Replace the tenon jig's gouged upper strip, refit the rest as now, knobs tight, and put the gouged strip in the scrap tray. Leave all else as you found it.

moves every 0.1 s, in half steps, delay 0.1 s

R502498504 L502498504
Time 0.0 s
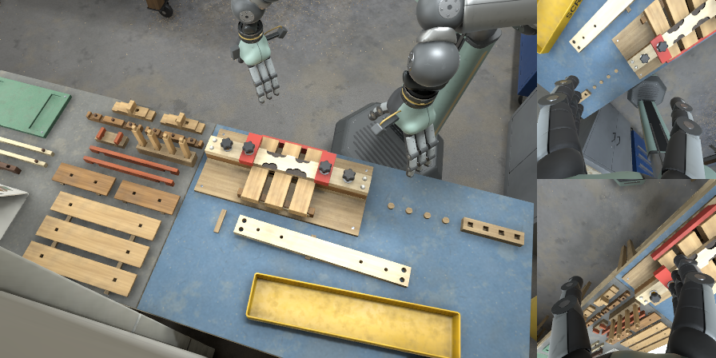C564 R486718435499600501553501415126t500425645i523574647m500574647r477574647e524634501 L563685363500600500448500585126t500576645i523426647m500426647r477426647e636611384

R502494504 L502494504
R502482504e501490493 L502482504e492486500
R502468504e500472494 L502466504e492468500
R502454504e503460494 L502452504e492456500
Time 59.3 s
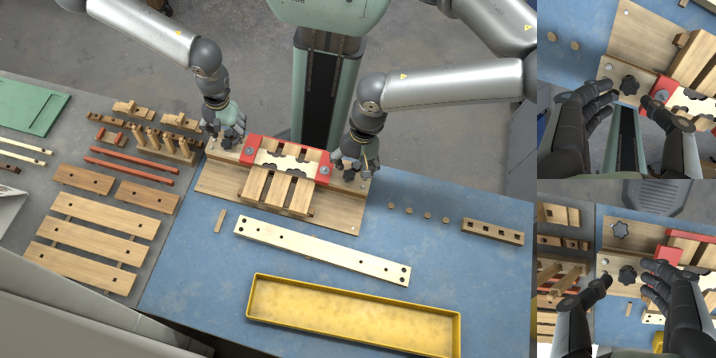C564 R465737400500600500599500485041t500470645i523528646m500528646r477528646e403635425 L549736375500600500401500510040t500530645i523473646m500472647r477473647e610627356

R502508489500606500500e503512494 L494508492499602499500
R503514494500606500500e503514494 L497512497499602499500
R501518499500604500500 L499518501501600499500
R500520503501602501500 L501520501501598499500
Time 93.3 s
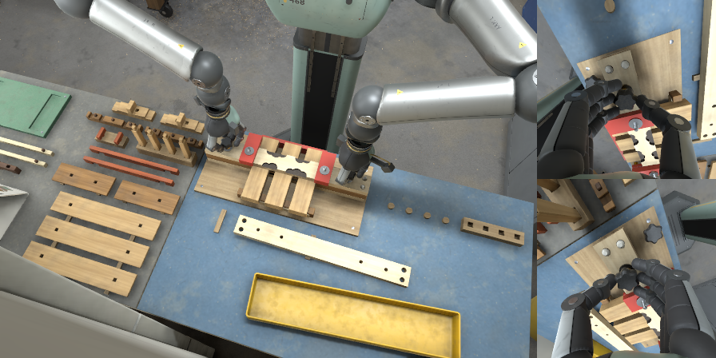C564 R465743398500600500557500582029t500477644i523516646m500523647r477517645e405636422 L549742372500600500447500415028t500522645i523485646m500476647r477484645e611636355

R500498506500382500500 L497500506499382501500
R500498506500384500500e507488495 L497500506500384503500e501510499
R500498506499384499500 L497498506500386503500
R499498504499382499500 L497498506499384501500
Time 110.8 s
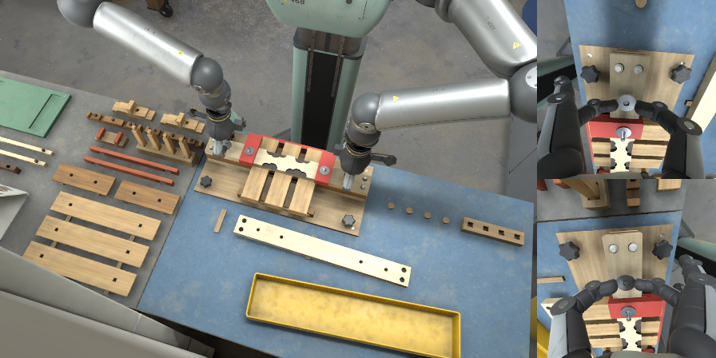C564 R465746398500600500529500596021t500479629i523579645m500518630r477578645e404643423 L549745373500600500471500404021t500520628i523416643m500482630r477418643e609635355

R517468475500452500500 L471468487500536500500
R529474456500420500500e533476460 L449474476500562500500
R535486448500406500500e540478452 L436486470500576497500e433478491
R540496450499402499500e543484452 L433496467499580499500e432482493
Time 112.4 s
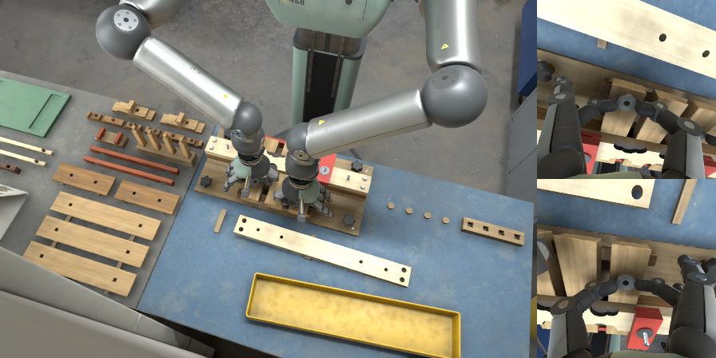C564 R485754372500600501400500509021t500479629i523578645m500518630r477578645e429641399 L515754356500600500400500509021t500520628i523416643m500482630r477420645e573635354

L500500503499500501500
hold
hold
R500498503
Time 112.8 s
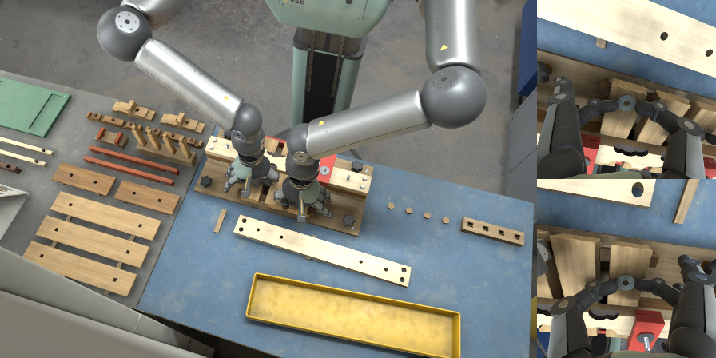C564 R485755372500600500400500509021t500479629i523578645m500518630r477578645e430642399 L515755356500600500400500509021t500520628i523416643m500482630r477420645e573636354

Rt500503499m500494498 Lt500497499i500497498m500505498r500501500
Rt500501500m500499500 L501498501t500499500i500499500m500501500r500501500
Rt500499500m500501500 Lt500501500m500499500r500499500
Lr500499500
Rt500498500m500502500 Lt500502500m500498500
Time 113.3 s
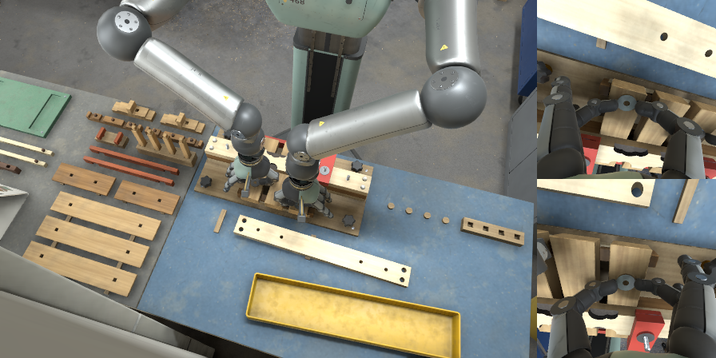C564 R485755372500600500400500509021t500479629i523578645m500518630r477578645e429642399 L515755356500600500400500509021t500520629i523416643m500482630r477420645e573636354

Rt500496500i500509495m500504500r500509495 Lt500504500i500493496m500496500r500492495
Rt500494500i500514492m500507501r500514492 Lt500507500i500490493m500493500r500487492
Ri500517490r500519488 Li500487491r500486492
Ri500513491m500505500r500515490 Li500488491r500487491
Ri500511492r500511492 Li500491493r500489492
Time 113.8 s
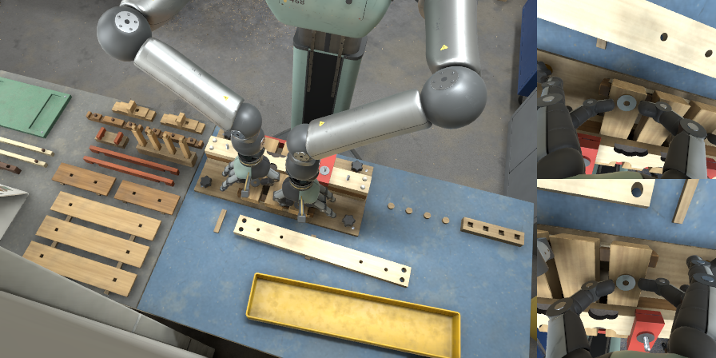C564 R485755372500600500400500509032t500474629i523590639m500523631r477590639e429642399 L515755356500600500400500509032t500526629i523407637m500476630r477409638e573636354

Ri500508494r500507495 Li500494495r500492493
Ri500506495
Rr500502498
R501496501
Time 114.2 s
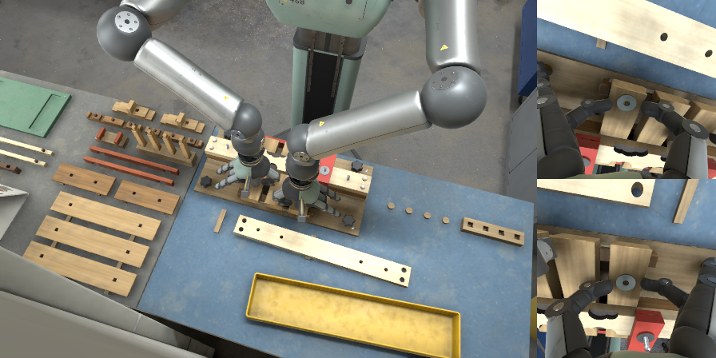C564 R485755372500600500400500509036t500473629i523602630m500526630r477602630e429642399 L515755356500600500400500509036t500528628i523398630m500474630r477399630e573636354

R501494501i500503497r500502498 L501494501
R501490501i500504496 L501488501
R499476504i500504496r500503497 L504476504
R489448509r500503497 L516448506
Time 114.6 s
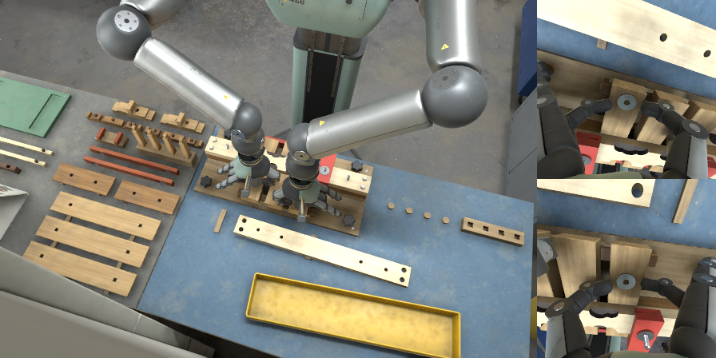C564 R485754372500600500400500509036t500472629i523599632m500526630r477600631e429641400 L515754356500600500400500509036t500528629i523398630m500474630r477398629e574635354

R474428514r500503497 L532426510
R453428523r500503498 L559428515
R441442527 L575444518
R448460526i500504496 L566460516e563468508
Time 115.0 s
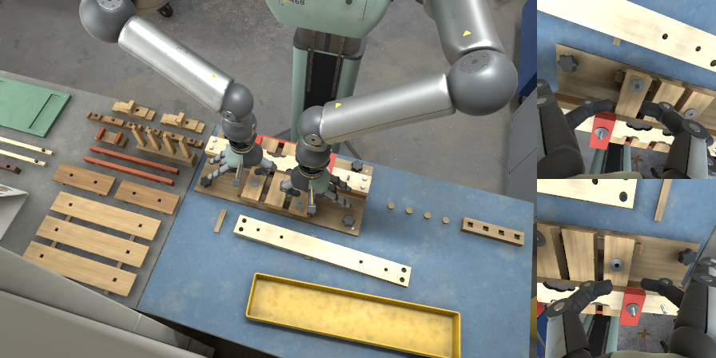C564 R479741375500600500400500509036t500472629i523599633m500526630r477600631e422633405 L523741357500600499400500509036t500528629i523398630m500474630r477398629e583626354

R463474518 L544474510e542476508
R482486508 L522488506
R496496502
Ri500504496
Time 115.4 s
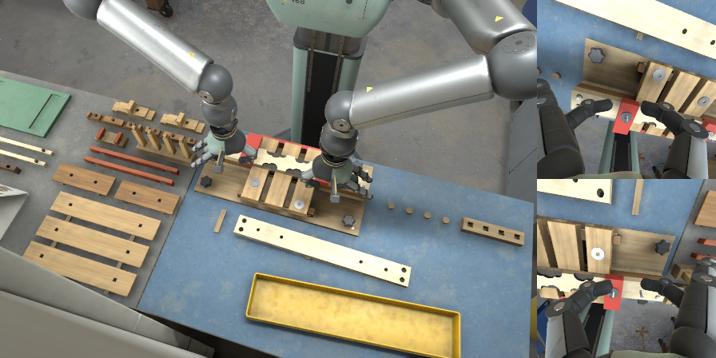C564 R471735378500600500400500509036t500472629i523598633m500526630r477602629e415629413 L533735360499600500400500509036t500528629i523398630m500474630r477398629e594621356

L501498501
Lt500500501m500499501
Lt500507508i500505504m500492508r500505504
Ri500504496 Lt500522517i500515511m500476516r500514511
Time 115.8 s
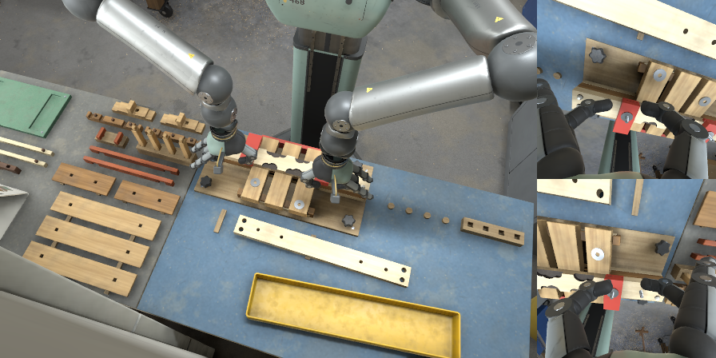C564 R471735378500600500400500509036t500472629i523598633m500526630r477602629e415629413 L533735359500600500400500509036t500528629i523398630m500474631r477398629e594621356

Lt500537516i500523514m500464515r500523515
Lt500537510i500523513m500462508r500524514
Ri500506494 Li500516508
Lt500517498m500487499
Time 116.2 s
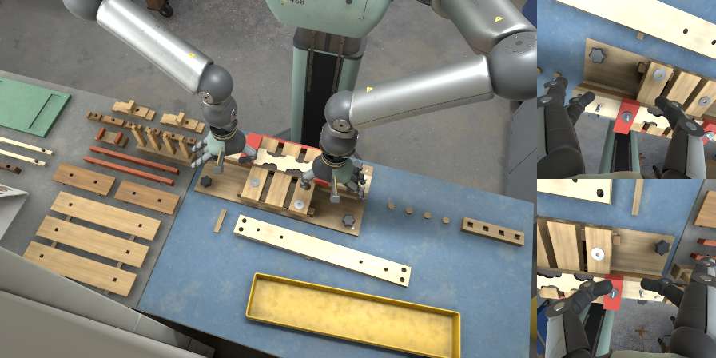C564 R471735378500600500400500509036t500472629i523598633m500526630r477602629e415629413 L533735359500600500400500509101t500558646i523418643m500439647r477417643e594621356

hold
Ri500504496 Lm500498500
Rt500499501i500502499m500501501
Rt500492508i500497502m500508508r500495504
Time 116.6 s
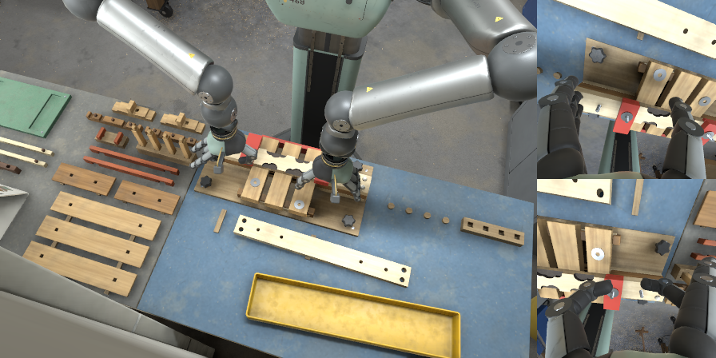C564 R471735378500600500400500509036t500472629i523599632m500526630r477602629e415629413 L533735359500600500400500509126t500574645i523426647m500426646r477426647e594621356

Rt500479516i500489508m500524516r500485511 Lt500501500
Rt500463516i500480512m500536515r500476515
Rt500460509i500478512m500538508r500476513
Rr500484508
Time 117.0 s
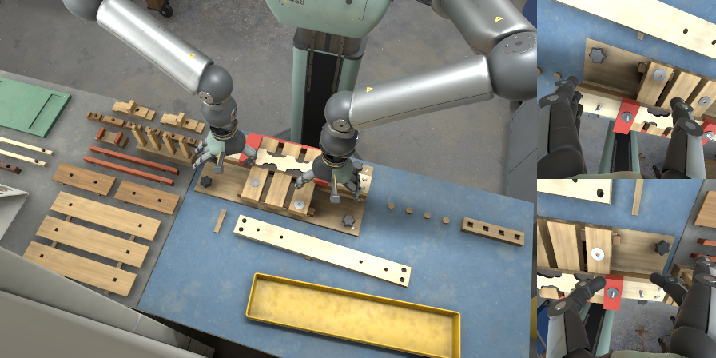C564 R471735378500600500400500509075t500455643i523590639m500548645r477590638e415629413 L533735359500600500400500509126t500576645i523426647m500426647r477426647e594621356

Rt500483498m500513499r500492504
hold
hold
R506498511500542500500t500502499i500497500m500496500r500496500 L502500513500462500500t500497500i500503500m500503500r500503500
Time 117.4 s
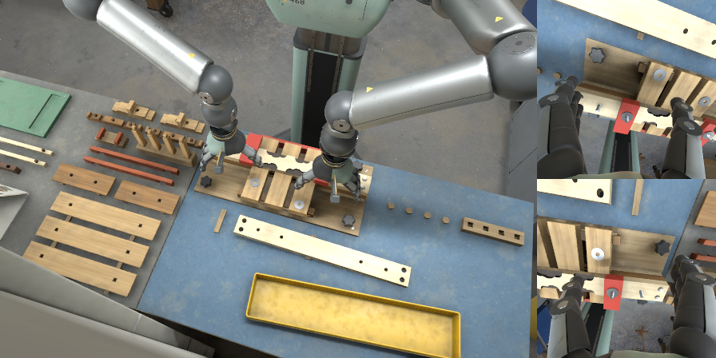C564 R471735378500600500400500509126t500426645i523575646m500573646r477575646e415629413 L533735359500600500400500509126t500576645i523426647m500426647r477426647e594621356

R511498521500582500500t500507500i500494500m500493500r500493500e501508499 L503500524500424500500t500494500i500506500m500506500r500506500
R513498525501596501500t500510500i500491500m500490500r500491500 L503498527500412500500t500491500i500509500m500509500r500509500
R513498522500598503500t500511500i500490500m500490500r500490500 L502498528499412501500t500489500i500510500m500510500r500510500
R511500523500600503500t500510500i500489500m500489500r500490500 L503500527499410501500t500490500i500511500m500511500r500511500e503514497
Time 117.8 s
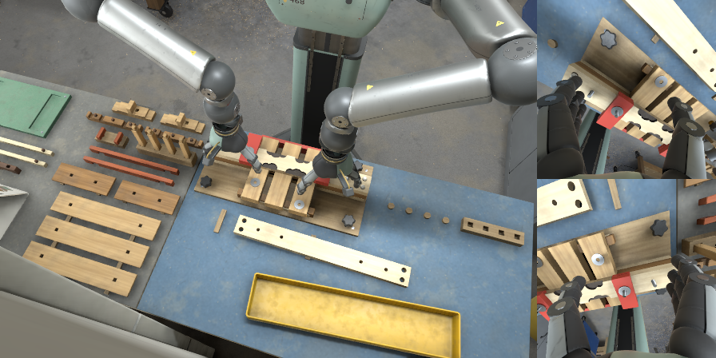C564 R473735381500600500416500554118t500431645i523568647m500567646r477568647e415630413 L533735363500600500406500465121t500570645i523432647m500432647r477432647e595623355

R511500523500600500500t500508500i500489500m500489500r500489500 L503498527500410500500t500492500i500511500m500511500r500511500e500510497
R514498523500600500500t500506500i500489500m500488500r500489500 L502498528500410500500t500494500i500511500m500511500r500511500e497514497
R514498523500600500500t500505500i500488500m500488500r500489500 L502500528500410500500t500494500i500511500m500511500r500511500e501516496
R513498525501598501500t500506500i500488500m500488500r500489500e508490494 L503500527500410500500t500494500i500511500m500511500r500511500e501516496
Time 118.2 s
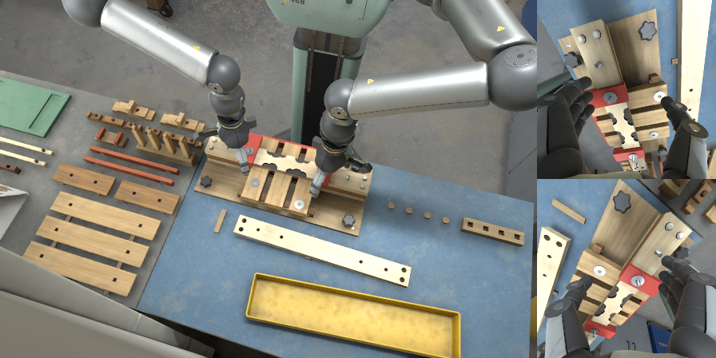C564 R475735386500600500475500597095t500441645i523555647m500554646r477555647e414634413 L533735369500600500449500414098t500560645i523445647m500445647r477445647e595626354

R511498523501600501500t500507500i500488500m500488500r500489500e509484492 L503498527499410501500t500493500i500511500m500511500r500511500e499514499
R513498522501598501500t500509499i500488500m500488500r500488500e505498494 L503498527499412501500t500492500i500511500m500511500r500511500e496514499
R514500523500598500500t500509499i500488500m500489500r500488500e501510496 L503498527500412500500t500491500i500511500m500512500r500511500e500514497
R514500523500598500500t500510500i500495500m500495500r500490500e501512496 L502500528500412500500t500490500i500510500m500510500r500510500e494514497
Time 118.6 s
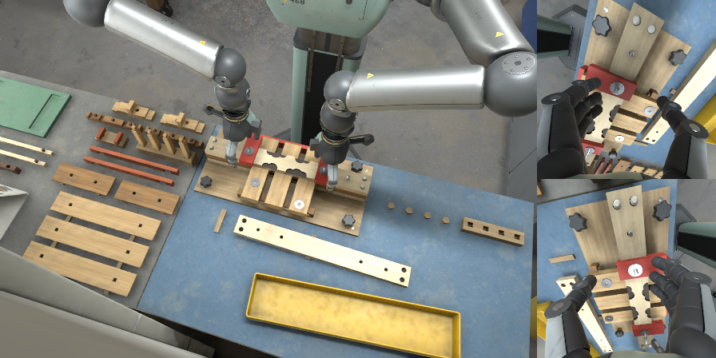C564 R478735390500600500547500588075t500447645i523542647m500540646r477542647e415633412 L534735374500600500513500401078t500554646i523458647m500458647r477458647e595629354

R513500522501598501500t500510500i500495500m500496500r500495500e509496492 L500500527500412500500t500490500i500505500m500505500r500505500e496514496
R511498523501596501500t500510500i500496500r500497500e512484492 L501498525499412501500t500490500i500504500m500504500r500504500e497512497
R513498522499596501500t500510500m500498500r500498500e508494494 L504500525499414501500t500490500e497512497
R513500522499594501500t500501500i500499500r500498500e504506496 L504502525501424501500t500490500e497512497
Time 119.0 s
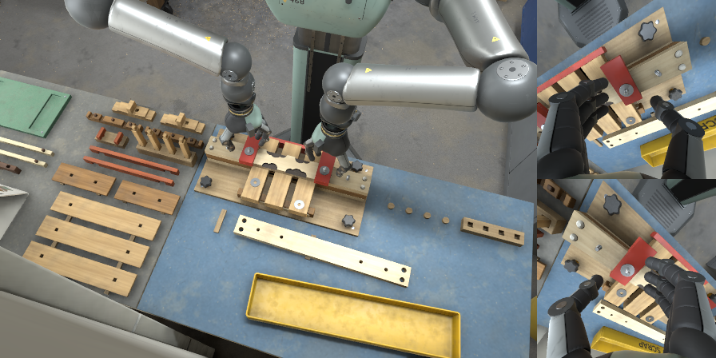C564 R480735395500600500594500535058t500458645i523534647m500533647r477534647e416632411 L534735379500600500571500429060t500543646i523466647m500466647r477466647e594632353

R511502521500584500500t500504499i500496499m500496499r500496499e501512496 L501506520500436500500t500498499i500503499m500503499r500503499
R508510515500560500500t500502500i500499500m500499500r500499500 L502512513500460500500t500499500i500501500m500501500r500501500
R503518508500532500500t500501500 L502520507500484500500t500497500
R502524504t500504500i500499500m500499500r500499500 L503524503500494500500t500496499i500501500m500501500r500501500
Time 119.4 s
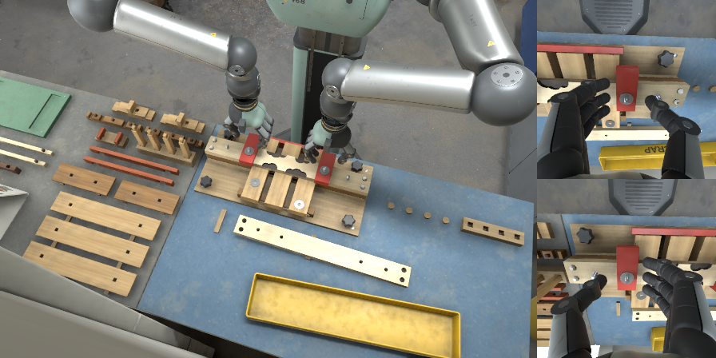C564 R483736399500600500597500476051t500462645i523531646m500531646r477531646e417634409 L534737383500600500595500468051t500537645i523468646m500469646r477468646e592634353

R501526501t500501500i500501500m500501500r500501500 L501524501t500498500i500499500m500499500r500499500
R500526503500500500500 L501524501t500498500i500500499r500500499
R500526503t500502500 L501522501i500499500m500499500r500499500
R501522501 L500518503
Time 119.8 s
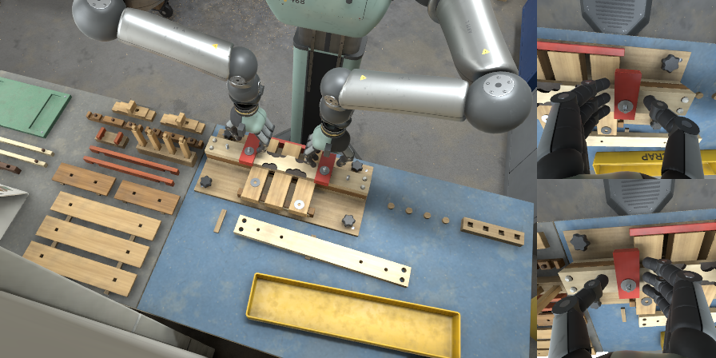C564 R483742399500600500596500471050t500464645i523531647m500532646r477531647e418639409 L535742383500600500596500471048t500534645i523468647m500468647r477468647e592639352

R501516501500500500500 L500516503
R500510503 L501512501
R501506501t500501500 L501506501
R501502501 L500502503
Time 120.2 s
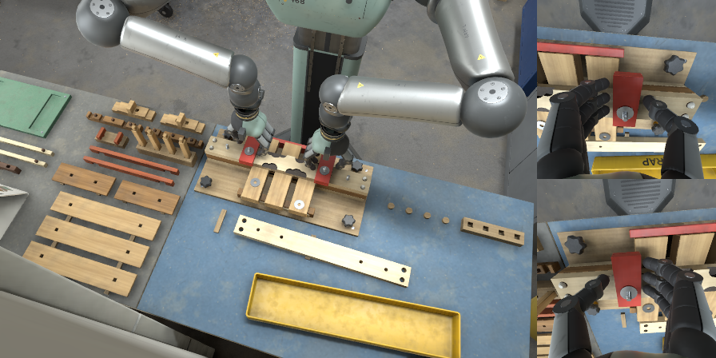C564 R483746399500600500596500471049t500465645i523532647m500532646r477532647e418642408 L535746383500600500596500471048t500533645i523467647m500468647r477467647e591642352

Li500501500
hold
Lr500501500
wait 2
Rt500503500i500497500m500497500r500497500 Lt500496500i500504500m500503500r500503500
Rt500505500i500495500m500495500r500495500 Lt500494500i500505500m500505500r500505500
Li500505500r500505500
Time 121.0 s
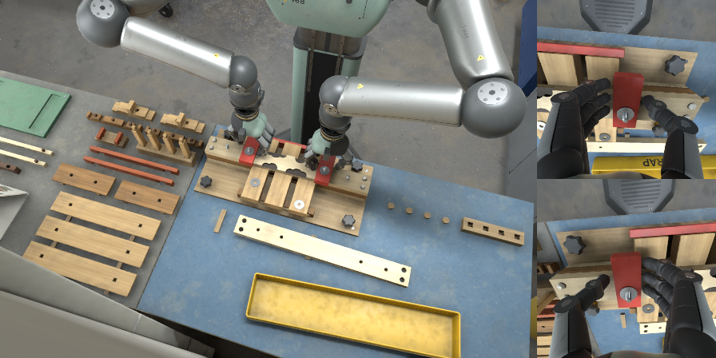C564 R483746399500600500596500471047t500467645i523531647m500531646r477531646e418642408 L535746383500600500596500471045t500532645i523470647m500469646r477469647e591642352

Rt500505500i500495500m500496500r500495500 Lt500494500i500505500m500505500r500505500
Rt500505500i500495500m500496500r500495500 Lt500495500i500505500m500505500r500505500
Rt500505500m500496500r500499500 Lt500498499i500501500m500501500r500501500
Rt500503499i500499500m500499500r500499500 Lt500492498i500503499m500503499r500503499
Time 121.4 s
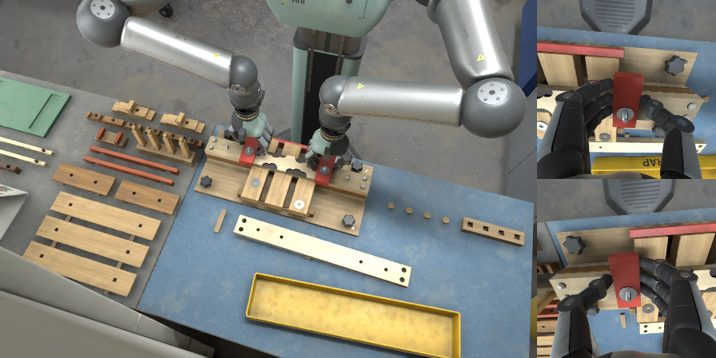C564 R483746399500600500596500471038t500471645i523526647m500527646r477527647e418642408 L535746383500600500596500471037t500528646i523474647m500473647r477473647e591642352

Rt500509497i500497499m500497499r500496499 Lt500486495i500506498m500505498r500505498
Rt500515495i500493498m500494498r500492498 Lt500482494i500508498m500508498r500508498
Rt500516495i500492498m500492498r500491498 Lt500484495i500508498
R500498503i500491498m500491498r500490498 L501496501t500484495i500509498m500509498r500509498
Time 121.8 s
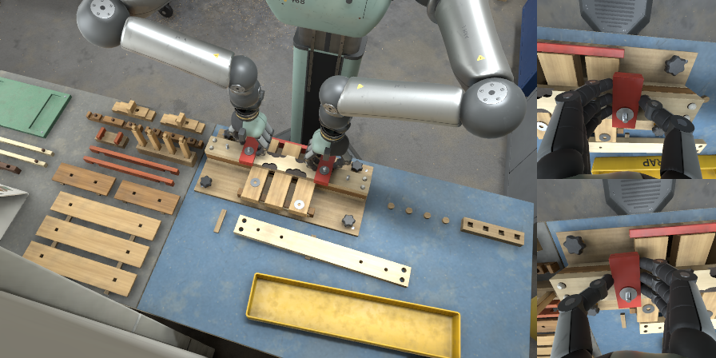C564 R483746399500600500596500471036t500473644i523526647m500526646r477527646e418642408 L535746383500600500596500471035t500526645i523474647m500473646r477473646e591642352

R500492503 L501492501
R501482501 L500482503
R500470503 L500470503
R500460503 L500460503
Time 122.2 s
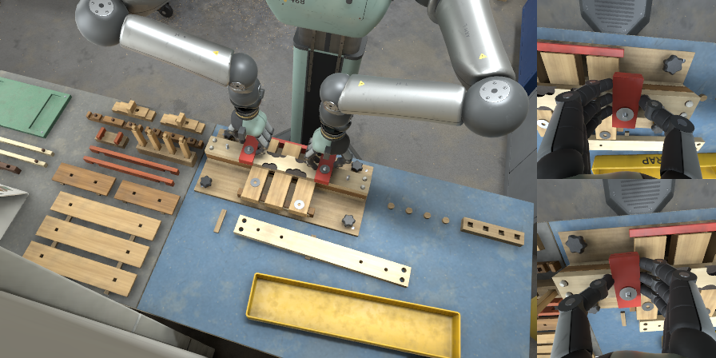C564 R483744399500600500596500471035t500473644i523525647m500526646r477526646e418641408 L535744383500600500596500471035t500526645i523474647m500474646r477474646e592641352

R500454503e496462507 L501452501
R484460485 L506460478
R454476456 L515478438e548478506
R433494437 L525494409e563488508
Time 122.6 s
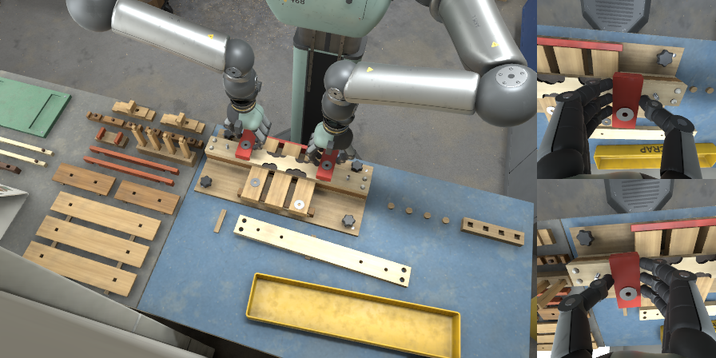C564 R480736397500600500596500471035t500473644i523525647m500526646r477526647e416634410 L536735380500600500596500471035t500526645i523474647m500474646r477474646e594635353

R424506435 L530504403e556498510
R435524447 L527524419e539512505
R457550461 L515552444e513528498
R477576477 L507578468
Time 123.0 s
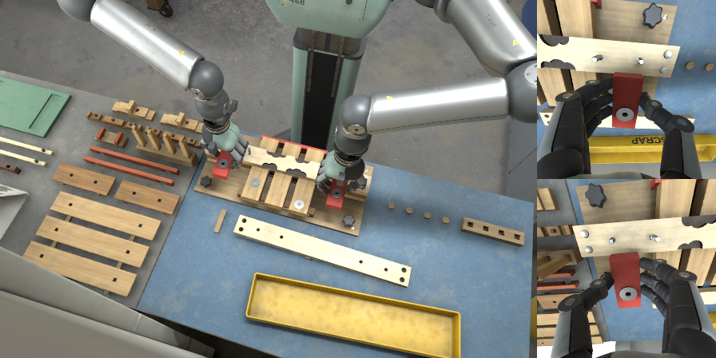C564 R465739384500600500596500471035t500473644i523525647m500526646r477526647e409634418 L541739361500600500596500471035t500526645i523474647m500474646r477474646e606634354

R494594489 L504594487
R499584499 L500584497
R501552501 L500552503
R500524503499500499500 L500522503
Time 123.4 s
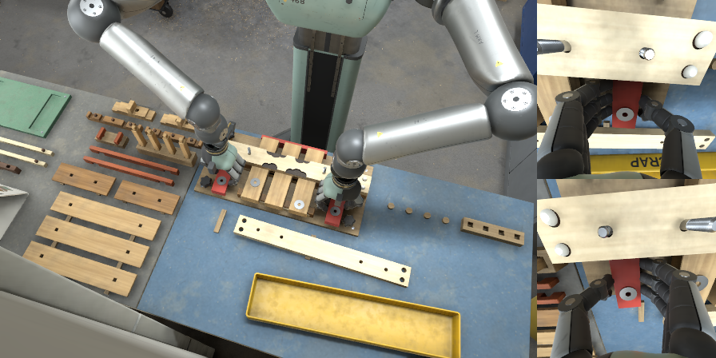C564 R463757381500600501596501471035t500473644i523525647m500526646r477526647e411645415 L541757357501600500596500471035t500526645i523474647m500474646r477474646e603646353

R502510504 L502510504
R502502504
R501500501 L500500503
hold
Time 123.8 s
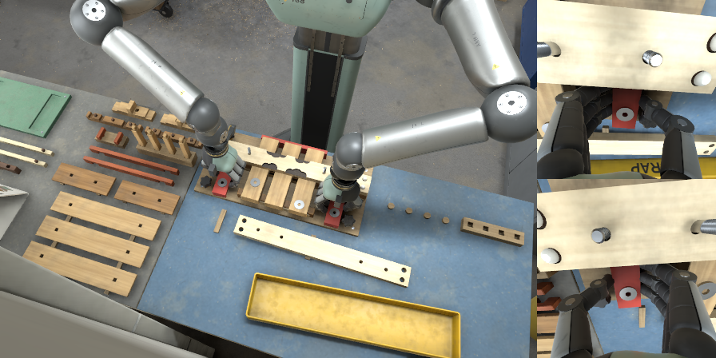C564 R463760381500600500596500471035t500473644i523525647m500526646r477526647e411648415 L541760358500600500596500471035t500526645i523474647m500474646r477474646e603648353

hold
hold
Rt500507498i500495499m500496499r500495499 Lt500492498i500505499m500504499r500504499
Rt500501500i500499500m500499500r500500501 Lt500501500i500501500m500501500r500501500
Rt500499500i500501500m500501500r500501500 Li500499500m500499500r500499500
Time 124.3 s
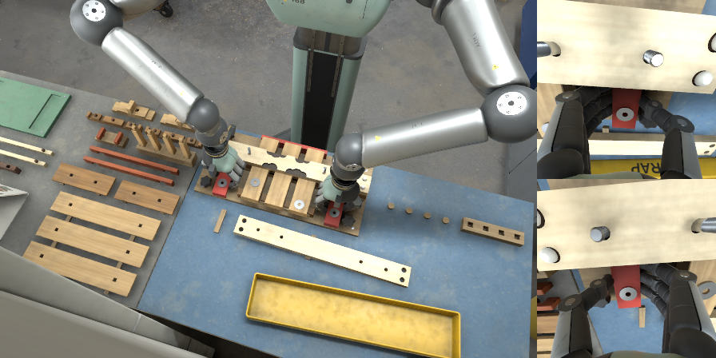C564 R463760381500600500596500471036t500473644i523525647m500526646r477526647e411648415 L541760358500600500596500471035t500527645i523474647m500473646r477473646e603648353

hold
Rt500500499i500501500m500501500r500501500 Lt500500499i500498500m500498500r500498500
Rt500499500i500502500m500502500r500502500 Lt500501500
Rt500496500i500504500m500504500r500504500 Lt500505500i500495500m500495500r500495500
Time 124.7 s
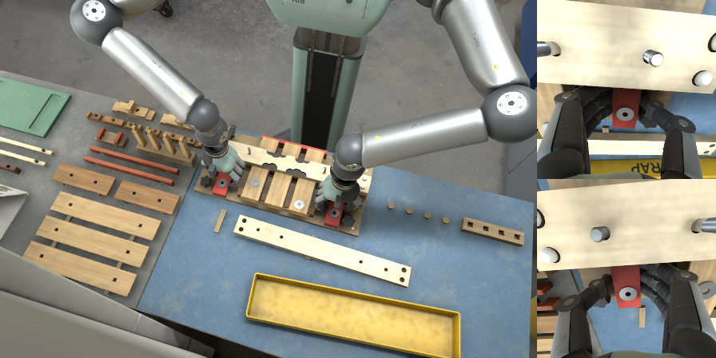C564 R463760381500600500596500471039t500471644i523527647m500527646r477528647e411648415 L541760358500600500596500471039t500529645i523472647m500472646r477472646e603648353

Rt500496500 Lt500510500i500492500m500492500r500492500
Ri500504500 Lt500512500i500490500m500489500r500489500
Lt500511500i500490500m500490500r500490500
Rm500501500 Lm500494500r500494500
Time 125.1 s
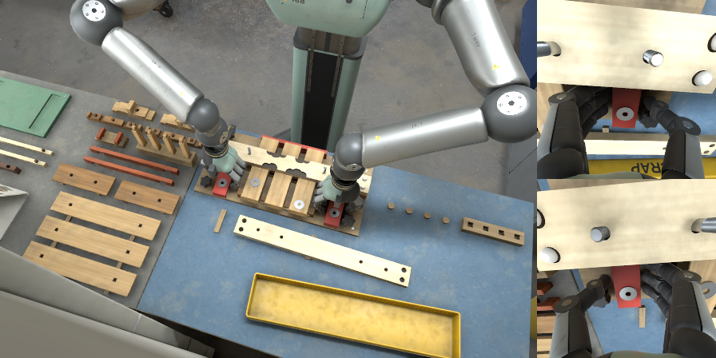C564 R463760381500600500596500471046t500468644i523531647m500531646r477531647e411648415 L541760358500600500596500471056t500537645i523464647m500464646r477463647e603648353

hold
hold
Lr500499500
L501492501
R500496503 L501482501
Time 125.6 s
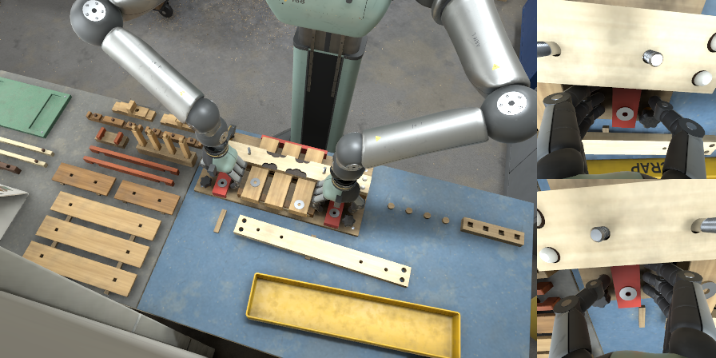C564 R463760381500600500596500471047t500467644i523532647m500531646r477532647e411648415 L541760358500600500596500471065t500542645i523459647m500460646r477460646e603648353

R500494503 L500458503
R501490501 L500430503e506454503
R503478503e501484496 L488418508500512500500e499446501
R500460503 L470426516500528500500e480452498
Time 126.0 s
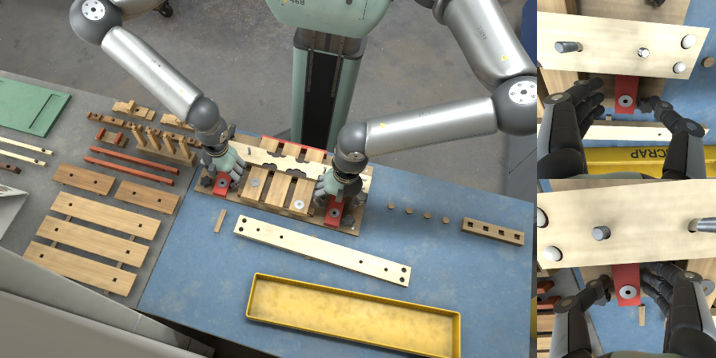C564 R463759381500600500596500471047t500467644i523532647m500531646r477532647e410647415 L541749358500600500595500470065t500542645i523459647m500460646r477459646e604642354

R499446501 L449444524501546499500e452462494
R500438503 L434460532501562499500e433470494
R499434504 L427476542501576499500e423478496
R496434510 L432486552500584500500e419482500
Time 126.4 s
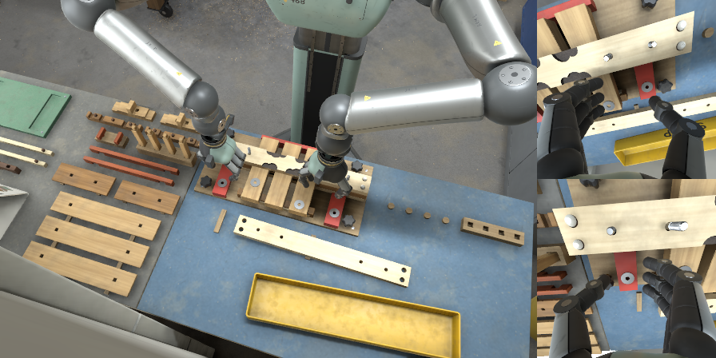C564 R463747381500600500596500471047t500467644i523532647m500531646r477532647e409640417 L529738363500600500576500435065t500542645i523459647m500460646r477459646e596634353

R493440520 L440498559500588500500
R488448532 L443504564500590500500
R483454543 L444508566500592500500
R479460551 L447512563500590500500e420498514
